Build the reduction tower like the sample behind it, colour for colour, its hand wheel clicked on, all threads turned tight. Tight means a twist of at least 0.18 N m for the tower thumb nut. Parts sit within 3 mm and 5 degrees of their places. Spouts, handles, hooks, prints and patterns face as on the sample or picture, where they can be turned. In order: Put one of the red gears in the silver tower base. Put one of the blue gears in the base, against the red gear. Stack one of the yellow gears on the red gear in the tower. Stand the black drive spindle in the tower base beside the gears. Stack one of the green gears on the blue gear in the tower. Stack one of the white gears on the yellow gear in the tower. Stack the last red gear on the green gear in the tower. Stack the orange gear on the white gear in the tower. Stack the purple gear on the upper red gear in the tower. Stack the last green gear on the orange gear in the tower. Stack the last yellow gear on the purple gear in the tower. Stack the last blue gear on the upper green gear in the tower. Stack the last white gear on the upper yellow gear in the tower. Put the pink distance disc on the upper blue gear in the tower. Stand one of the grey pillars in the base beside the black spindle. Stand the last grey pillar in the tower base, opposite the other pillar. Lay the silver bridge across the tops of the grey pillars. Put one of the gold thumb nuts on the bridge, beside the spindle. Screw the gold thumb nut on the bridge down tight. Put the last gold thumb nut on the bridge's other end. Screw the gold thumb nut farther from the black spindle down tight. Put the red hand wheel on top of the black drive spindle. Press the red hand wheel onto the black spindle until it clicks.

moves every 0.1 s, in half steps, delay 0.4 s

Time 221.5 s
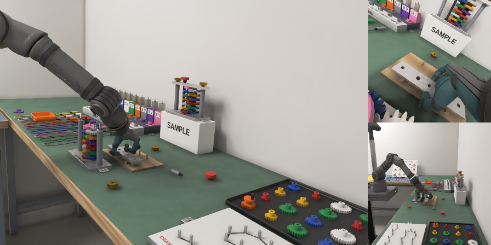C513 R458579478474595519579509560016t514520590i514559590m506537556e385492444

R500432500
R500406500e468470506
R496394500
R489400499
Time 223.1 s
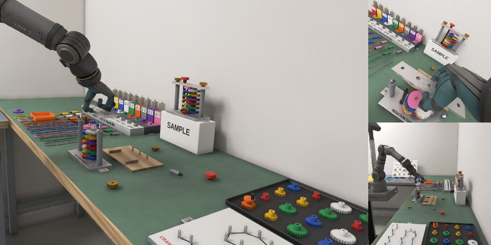C513 R438547474475595520579509560016t514520590i514559591m506537554e358473439

hold
R501500498
hold
hold
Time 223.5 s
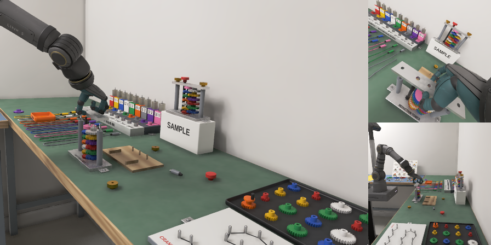C513 R434548473474595520579509560016t514520590i514559591m506537554e356472438

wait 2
R499500497503498499500
R498504495
R498508495
R499510497
R500512500
R502512501
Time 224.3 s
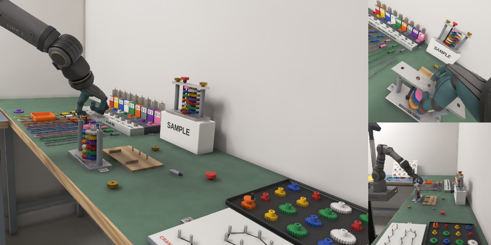C513 R434548473474595520579509561016t514520590i514559591m506537554e356472438

R502512501
R500512500
R500512500
R501512498
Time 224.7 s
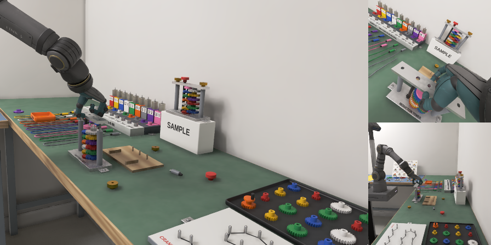C513 R434550472474595520579508561016t514520590i514559591m506537554e356472438

R503512499
R501512498
R500512500
R500514500
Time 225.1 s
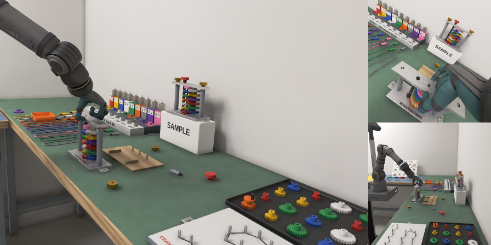C513 R434553472474594520579508561016t514520590i514559591m506537554e357472438

R500498500
hold
hold
hold
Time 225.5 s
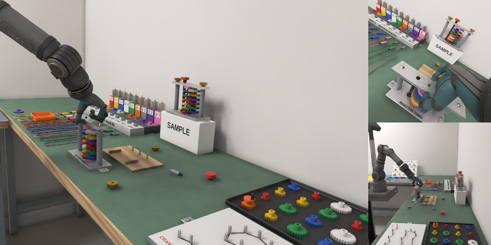C513 R434554472475595520579508561015t514520590i514559591m506537554e358472438

hold
hold
R500498500503500499500
hold
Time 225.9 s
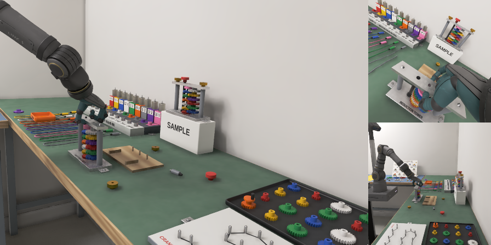C513 R434554472474595520579508561015t514520590i514559591m505537554e358472438

R501498498
R504500497
hold
R504500502
R501500503
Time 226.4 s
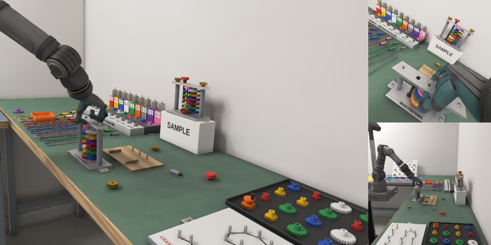C513 R434554472475594521579507561015t514520590i514559591m505537554e358472438

R498500504
R496500500
R496500498
R500500496
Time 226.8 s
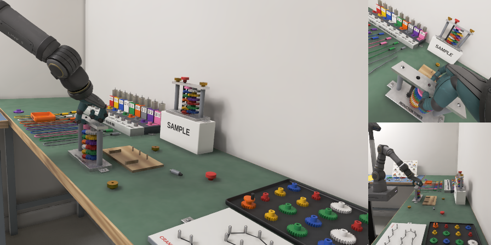C513 R434554472475594521579507561015t514520590i514559591m505537554e358473438

R503500495
R505500496
R504500500
R501500503
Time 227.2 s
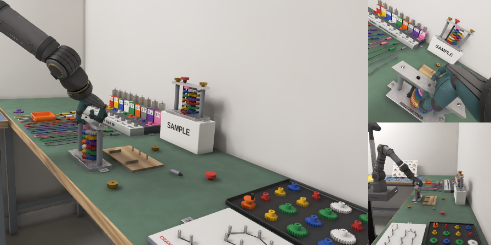C513 R434554472475594521579507561015t514520590i514559591m505537554e358472438

R498500504
R497500501
R498500499
R501500498
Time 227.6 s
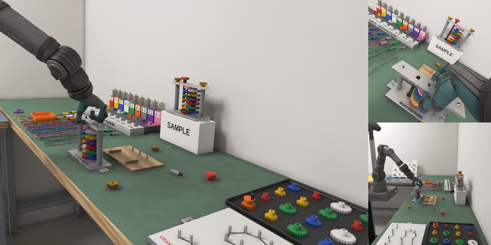C513 R434555472475594521579507561015t514520590i514559591m505537554e358473438

hold
hold
hold
R501500498
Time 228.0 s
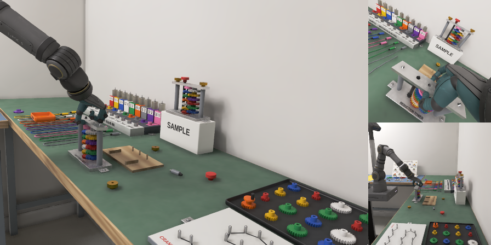C513 R434555472475594521579507561015t514520590i514559591m505537554e358472438

R501506498
R501508498
hold
hold
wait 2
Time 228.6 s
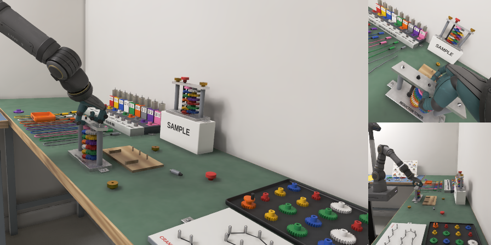C513 R434556472475594521579507561015t514520590i514559591m505537554e358473438

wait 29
R500504500504500497500
R500506500505500494500
R500506500505500494500
hold
R500500500498500504500
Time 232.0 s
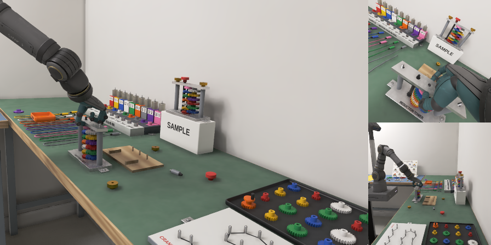C513 R434556472475594521579507561015t514520590i514559591m505537554e359473438

hold
R500500500497500505500
hold
hold
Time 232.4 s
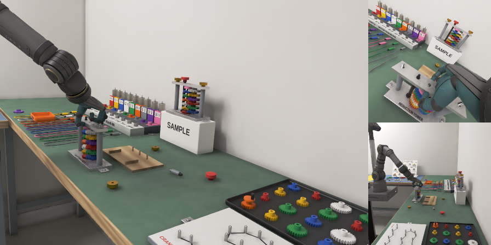C513 R434556472478595524579503561015t514520590i514559590m505537554e358472438

hold
R500498500
hold
hold
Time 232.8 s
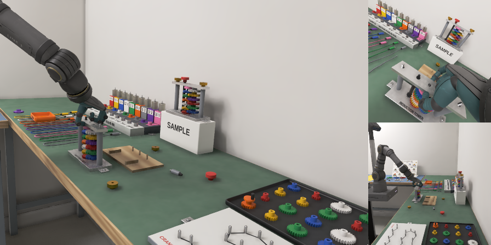C513 R434556472476594522579506561015t514520590i514559590m505537554e359473438

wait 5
Rt501508498i501491497m500501499
Rt501503499i501496499
Rt500499500i500500501m500499500
Ri500501500m500499501
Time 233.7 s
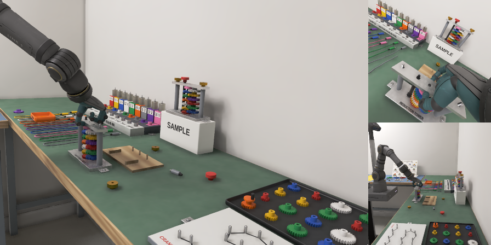C513 R434556472475594522579506561015t514520590i514559591m505537554e359473438

Rt500498500i500501500
Rt499498499i499502499
Rt499497500i499503500
Rt499497500
Rt500498500i500502500
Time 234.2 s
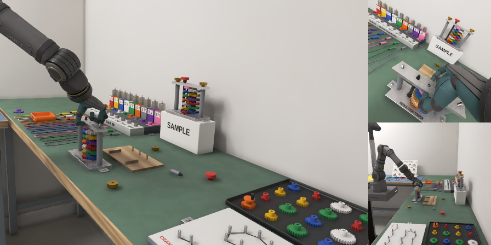C513 R434556472475594522579506561018t514519591i514561591m506537553e359473438

Rm500500502
Rm500500505
Rm500500505
Rm500500505
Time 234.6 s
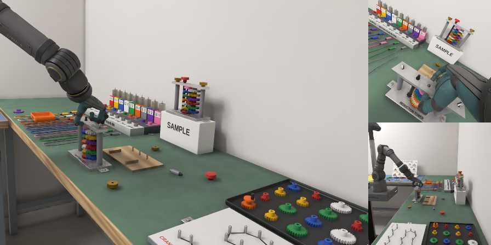C513 R434556472475594522579506561022t513515590i513564591m505537554e358473438

Rm500500504
hold
R502490501499500502500
R502476501t500501500i500499500m500500501
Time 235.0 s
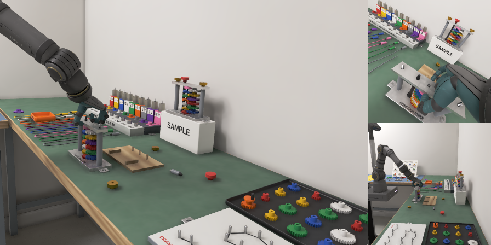C513 R434556472475594522579506561023t513515590i514564591m505537559e359473438

R502460501497500501500i500498500
R504450502i500499500
R513462509498502499500t500502500i500498500
R527484521496502498500t501506499i501494499m500500498
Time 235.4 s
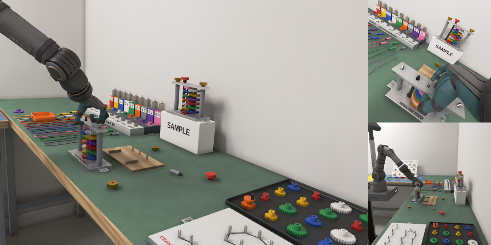C513 R434555472475594522579506561023t513515590i514564591m505537562e358473438

R552510539496504495500t500499500i500500501m499500500
R576530553493506492500t500499501i500501501m500500501
R594546565490508488500t500498501m500500501
R606560574487510486500
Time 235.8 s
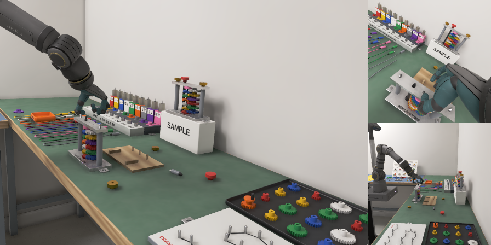C513 R435548473475595521579507561020t513517590i514562591m505537562e356472437

R611568576483510484500
R611574576482512482500
R608574570481514481500
R602572565481514481500
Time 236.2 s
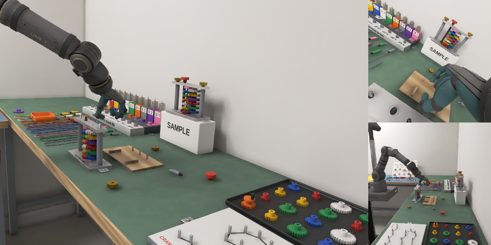C513 R449553483480597517582506558020t514517591i514562592m505537562e365476443

R585560553484512483500
R564548542489508487500
R541530526494506490500
R523518517497502494500
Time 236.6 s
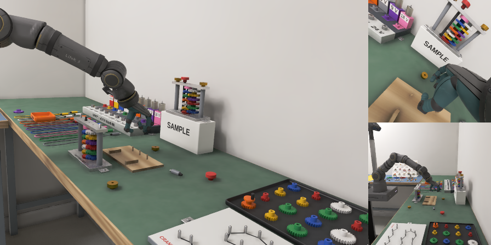C513 R469566495491599507586505551020t514517591i514562592m505537562e379491455

R511508508
R507504504499500497500
hold
hold
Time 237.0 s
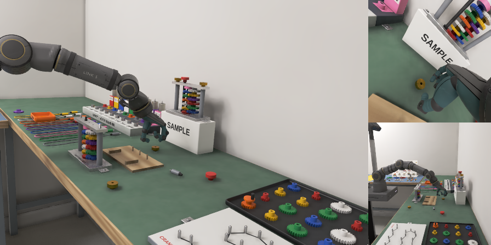C513 R480574502498600500589502546020t514517591i514562592m505537562e386508464

hold
hold
hold
R500506504500496500500
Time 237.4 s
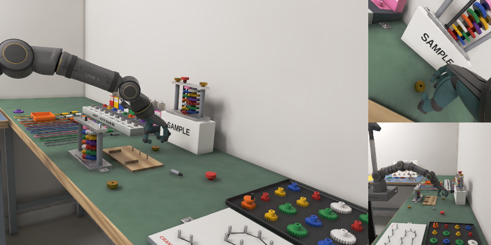C513 R481575503499600499589501546020t514517591i514562592m505537562e387510464

R500512509500492500500
R500522513501490498500
R500526513503490499500
R499526506
R499522502500496500500t500503500i500497500
R500514500t500505500i500495500
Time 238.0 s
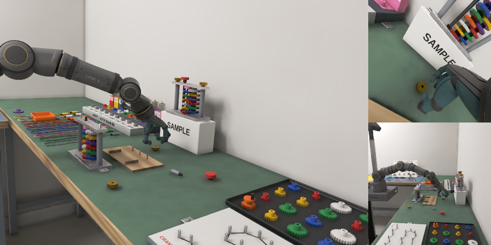C513 R481577504499600499587501549020t514517591i514562592m505537562e388511464

Ri500495500
Ri501495500
Rt501502500i501495500
Rt500499499i500499499
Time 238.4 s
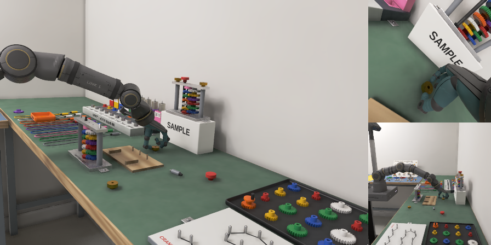C513 R481581505500600500585500552018t514518591i514560592m505537562e389514464

Rt500501498i500497498m500500498
Rt500504498i501495497m500500497
hold
Rt501506499i501494498m500500497
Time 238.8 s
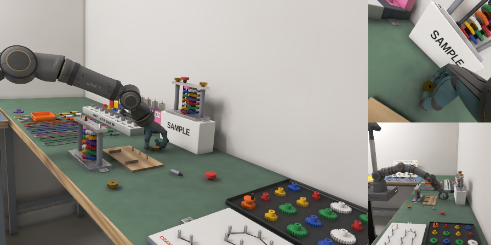C513 R481582505500600500585500552013t514521591i515556592m505537562e389514464

hold
R501492498m500500497
R501480498
R500462500t500505498m500500497
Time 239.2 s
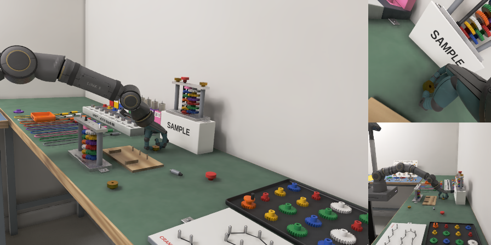C513 R481582505500600500585500552012t514522590i515555591m505537560e389514464

R496446500500498500500
R482438500500490500500
R469442499500478500500i501493498m500501498
R454454501500466500500
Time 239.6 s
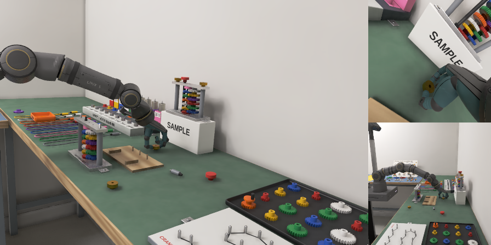C513 R481580505500600499585501552011t515522591i515555591m505537556e389514464

R450468501502460501500e482448479
R456480502502466501500e487462482
R470488500500476500500
hold
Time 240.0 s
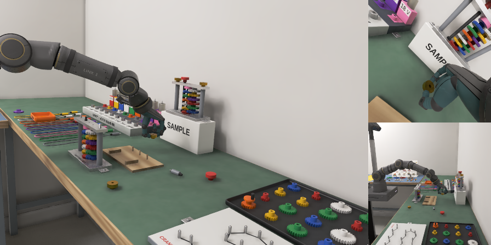C513 R478570505500600500581500559011t515522590i514555592m505537554e387507462

hold
R500498500
R500498500
hold
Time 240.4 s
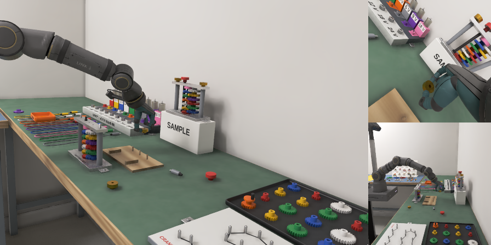C513 R471566506500600500568500574012t515522590i514555592m505538553e384499459

B499500500
B491497500
B476493500
B462488499
B455486499
B457487499
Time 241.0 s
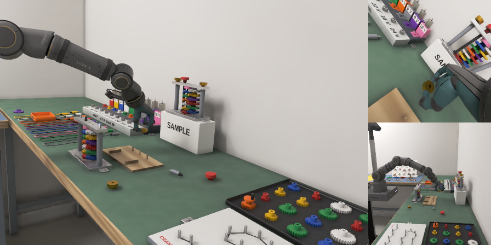C513 R470566506500600500567500574012t515522590i514555592m505538553e384499459

B467490499
B483495500
hold
hold
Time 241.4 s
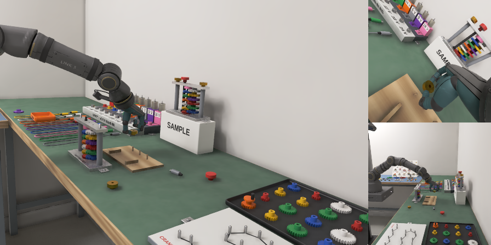C513 R462566493500600500567500574012t515522590i514555592m505538553e375498446

hold
hold
hold
hold
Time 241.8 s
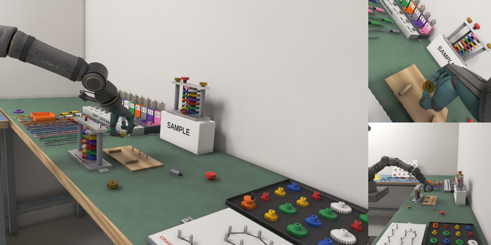C513 R456566485500600500567500574012t515522590i514555592m505538553e370499439

R494492503500496500500
R486482506500488500500
R468464513500476500500
R451450515500466500500
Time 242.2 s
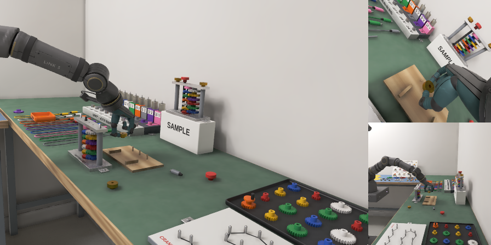C513 R457566486500600500567500574012t515522590i514555592m505538553e370499439

R429434515500452500500
R411424510500440500500
R400424502499432502500
R397430494499430502500
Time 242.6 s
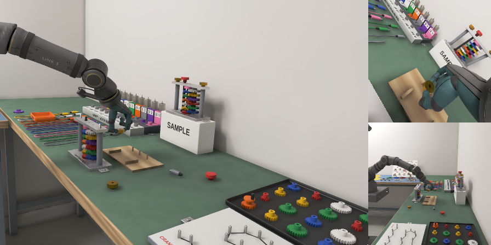C513 R453562488500600500560500580012t515522590i514555592m505538553e369497438

R412446488501438503500
R428460487501448503500
R451484490499460502500
R468506492499470502500
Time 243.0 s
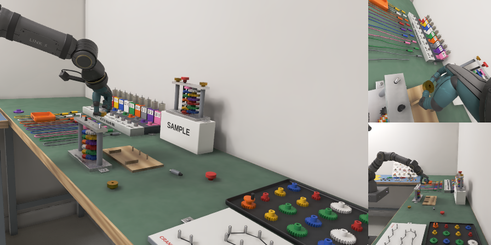C513 R437550489501600500527500596012t515522590i514555592m505538553e363488433

R485518494499478502500
R495518497499484502500
R498512499
R500506500500494500500
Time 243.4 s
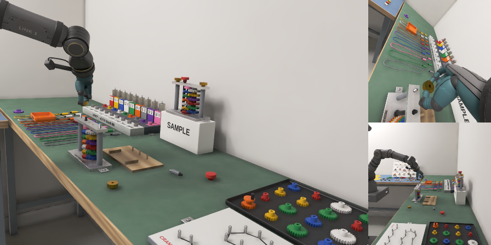C513 R425544487501600500497500600012t515522590i514555592m505538553e359483429

hold
hold
hold
hold
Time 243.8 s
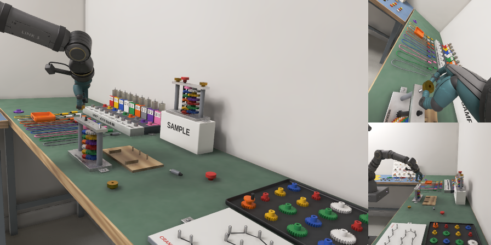C513 R423547487500600499487501599012t515522590i514555592m505538553e360484429

hold
R501502498
R501504498502500501500
R501506498
R503506499501500503500
R503508499501500503500t499504498i502493496
R503508499
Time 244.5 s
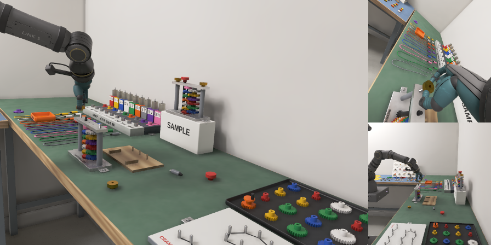C513 R424547487500600500487500599012t515522590i514555592m505538553e361484429

R501510498
R501510498
R500510500
R500510500
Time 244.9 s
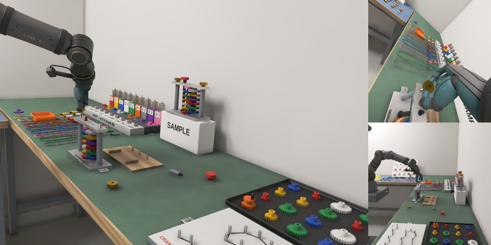C513 R424548487499600500487499599011t514522590i515555592m505538553e362485429

R500510500
R500510500
R500508500
hold
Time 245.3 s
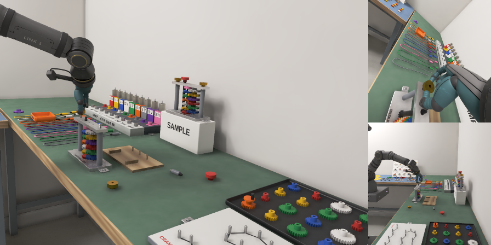C513 R424550487499600501487499599011t514522590i516555591m505538553e362485429

R501502498
R500500500
hold
hold
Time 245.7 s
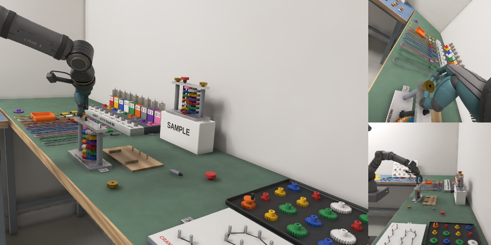C513 R424552487499600501487499599011t514523590i516555591m505538553e362485429

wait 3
R501500498500524500500
R501500498500552500500
R499500497500590500500t501504499i500493498
R499500497500614500500
R499500497500620500500
R499500497500614500500
R498502499500608500500
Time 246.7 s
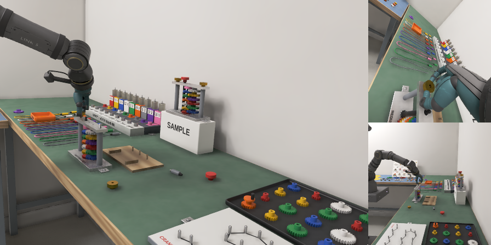C513 R424552487498600501500499600011t513523590i516555591m505538553e360483429

R498502499500604500500
R500502500498604499500
R500502500498612499500e431536606
R500500500497624496500
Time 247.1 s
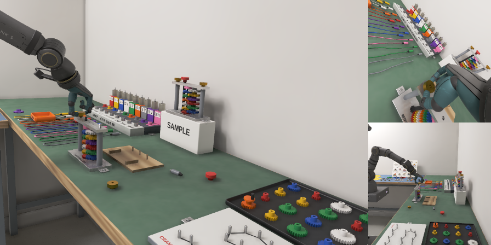C513 R424552486499600501564500577011t513523590i515555591m505538553e346475429

R499498502497620496500
R499498502496602495500t501504499
R501500503496568498500t501502499i501497499
R502498501496534500500t500500499i500500499
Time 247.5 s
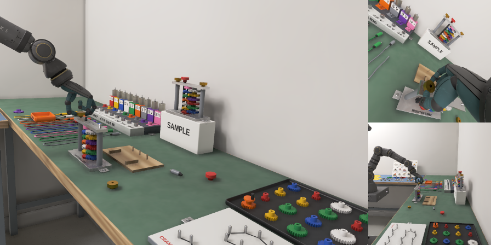C513 R423552486498600502598501521011t514523590i515555591m505538553e335477442

R504498502496500503500t500499500i500501500
R504500500496470503500t500498500i500501500
R504500500499438502500t500497500i500502500
R503500499500412500500t500496500i500503500
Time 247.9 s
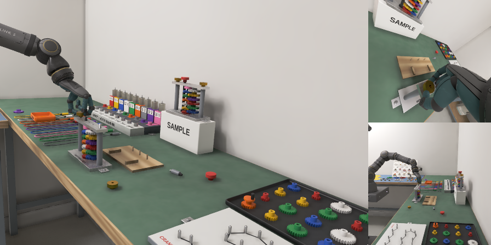C513 R423552486501600501591500459011t514523591i515555591m505538553e330489458

R501502498500394500500t499491500i498509499m500499504
R501502498502386501500t497487501i498511500m500500505
R503498499502384501500t499491500m500500505
R503494499501386498500t500497500m500500505
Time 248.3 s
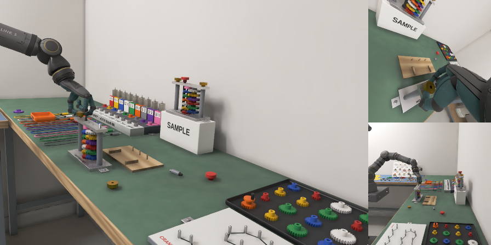C513 R424552487500600500596500471015t513520590i515557591m505538553e330486456

R502492501501386498500m500499504
R501494503503386499500t501501500
R503494504504384502500m500500502
R503496504504382502500
